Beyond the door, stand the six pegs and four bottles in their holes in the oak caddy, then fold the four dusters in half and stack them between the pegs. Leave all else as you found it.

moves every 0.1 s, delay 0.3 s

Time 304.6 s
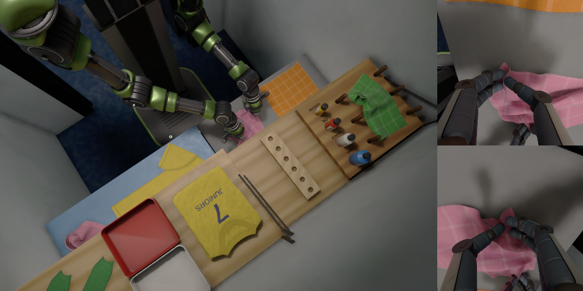C579 R511845331498600501418498557002t500483642i512501643m488505643e418757351 L533844360500600500551500414000t500498643i512483646m488483646e465760432

R497504501i500495499
Rt500506498m500496499
R498504501t500507498i500494498
hold
R498503501
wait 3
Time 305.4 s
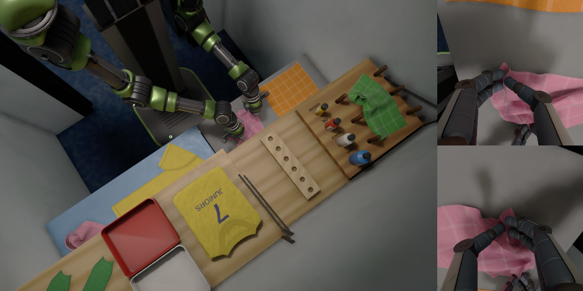C579 R511844331498600501418498558000t500484643i512500644m488503644e418757351 L533844360500600500551500414000t500498643i512483646m488483646e465760432

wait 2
R497498501501501500500t500509497i500492497m500495498 L500495501t500491495i500510496m500509497
R495493502501502500500t500511496i500491496m500493497 L500489501t500489494i500512496m500510497
R492485504500504499500 L501482501
R489478505499507499500t500511496i500491496 L502476502499500499500
R485475508498509498500t500511496m500493497 L503474502
R481475509498511498500 L504474502498499499500
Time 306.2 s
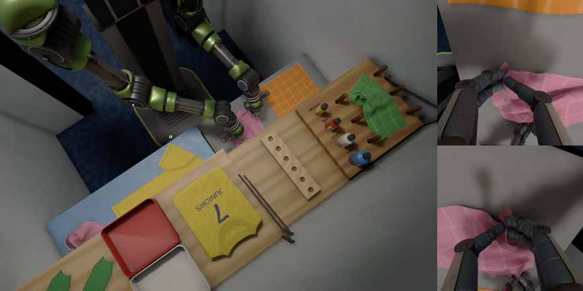C579 R510843331498600502419497559000t500485643i512499644m488502644e416758352 L533841360500600500551500414000t500498643i512483646m488483646e464760432

R480476510498512498500 L505475502498499499500m500510496
R480477510498512498500t500511496 L505476502498499499500
R480477511498512498500 L505475502498499499500
R480477511498512498500 L505475502498499499500
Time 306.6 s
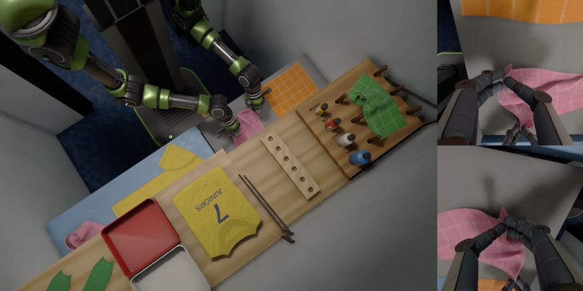C579 R504835334501600500427501568000t500485643i512499645m488502644e407760354 L534833361501600498552498414000t500498643i512483646m488483646e462759434

R481476510498511499500i500490495 L504474504
R483475510498510499500 L501474505499499499500
R486474510498508499500 L498472507499499499500
R489472509498507499500 L496472509498500499500
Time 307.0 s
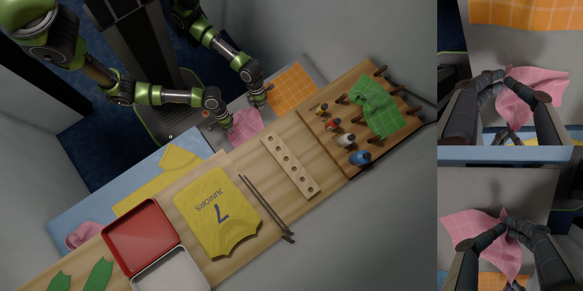C579 R498827337503600497437504577000t500486643i512499645m488502644e400761355 L536825361502600496552495415000t500498643i512483646m488483646e460759434

R491471509498506499500 L496477509
R492472508498506499500 L497485506499500499500
R494479506
R496489504
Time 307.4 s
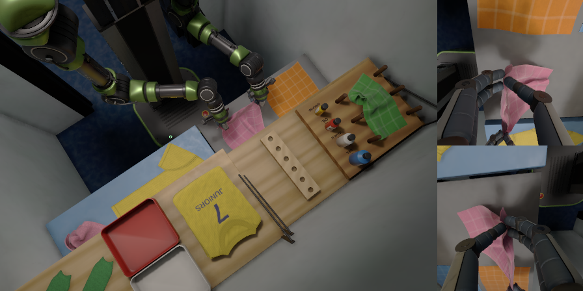C579 R494818340504600495444507582000t500486643i512499645m488502644e396762355 L536816364503600494553493415000t500498643i512483646m488483646e457758436

hold
hold
hold
hold
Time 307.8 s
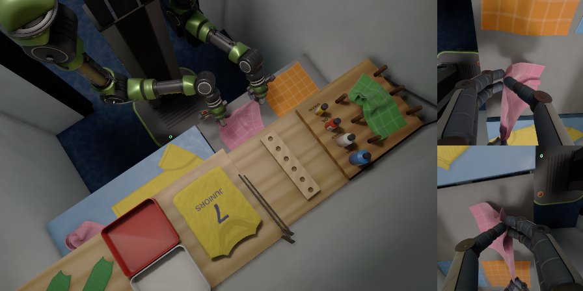C579 R493813342504600493447508584000t500486643i512499645m488502644e395762356 L536815364504600494553493415000t500498643i512483646m488483646e456758436

hold
hold
R499496500502502501500 L499495501501500501500
R499492500503503502500 L499489502502500502500
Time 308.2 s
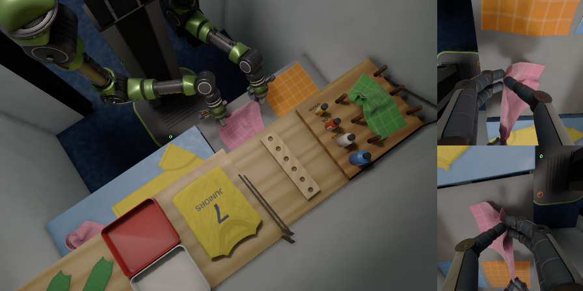C579 R493813342504600493447508584000t500486643i512499645m488502644e395762356 L536815364504600494553493415000t500498643i512483646m488483646e456758436

R499486500505505503500 L499479504504500503500
R499481500506505504500 L499473505506500504500
R499476501506505504500 L498469505506500504500
R498473502506504504500 L498467505506500503500
R497470503505502503500 L497467505505500503500
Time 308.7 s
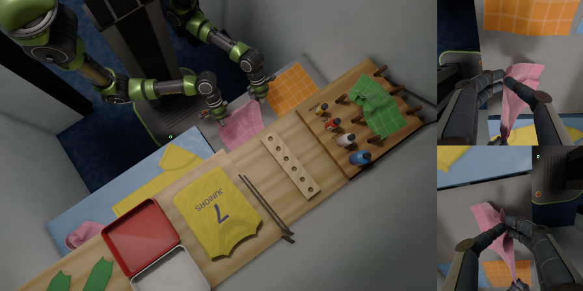C579 R493811342502600497450503586000t500486643i512499645m488502644e397762356 L535811365502600497553496415000t500498643i512483646m488483646e458758435

R496468504504501502500 L496467506504500502500
R496467505503500502500 L496467505504500502500
R495468505503500502500 L496467505503500502500
R496472505503500502500 L496472504503500502500
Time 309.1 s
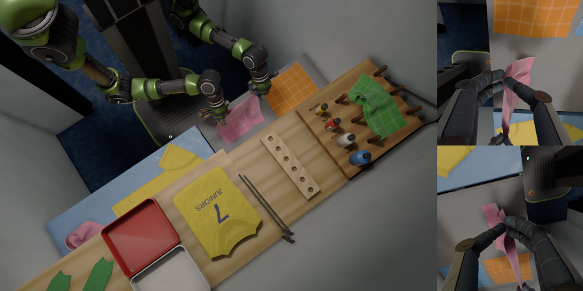C579 R492802342498600504453496588000t500486643i512499645m488502644e401761355 L535800367498600503553504415000t500498643i512483646m488484645e461759433

R497478503 L497478504
R498487502 L498486502
R498494501501500501500
hold
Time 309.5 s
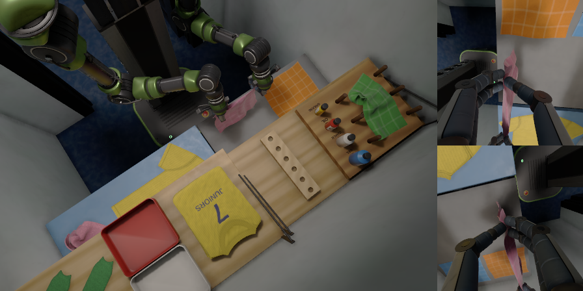C579 R491792344496600507453492588000t500486643i512499645m488502644e403761355 L534790368496600506553507415000t500498643i512483646m488484645e463760431

hold
hold
hold
hold
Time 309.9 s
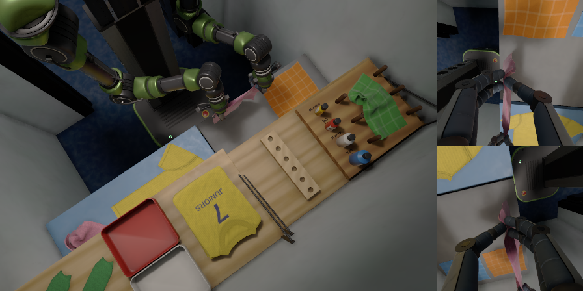C579 R491790344495600508453491588000t500486643i512499645m488502644e404761355 L534788368495600507553508415000t500498643i512483646m488484645e464760431

hold
hold
hold
hold
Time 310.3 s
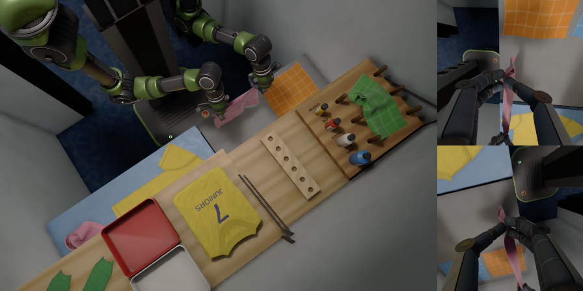C579 R491790344495600508453490588000t500486643i512499645m488502644e404761355 L534788368495600507553508415000t500498643i512483646m488484645e464760431

hold
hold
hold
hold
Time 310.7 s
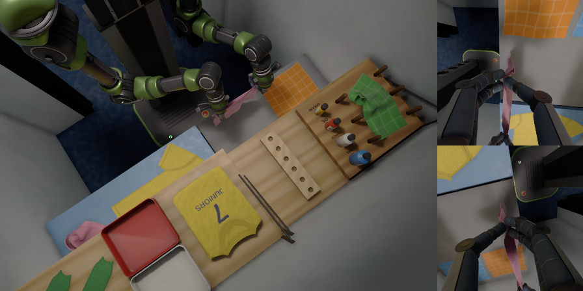C579 R491790344495600508453490588000t500486643i512499645m488502644e404761355 L534788368495600507553508415000t500498643i512483646m488484645e464760431

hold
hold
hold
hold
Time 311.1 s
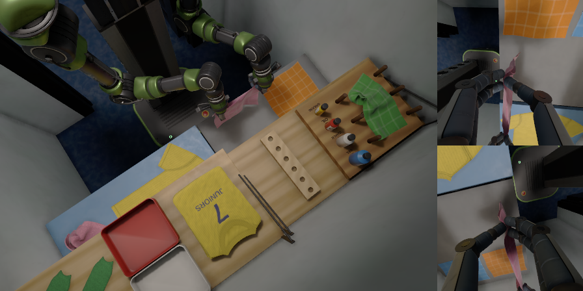C579 R491790344495600508453490588000t500486643i512499645m488502644e404761355 L534788368495600507553508415000t500498643i512483646m488484645e464760431

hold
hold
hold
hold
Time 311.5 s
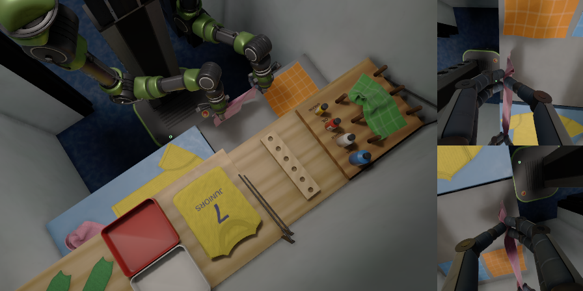C579 R491790344495600508453490588000t500486643i512499645m488502644e404761355 L534788368495600507553508415000t500498643i512483646m488484645e464760431

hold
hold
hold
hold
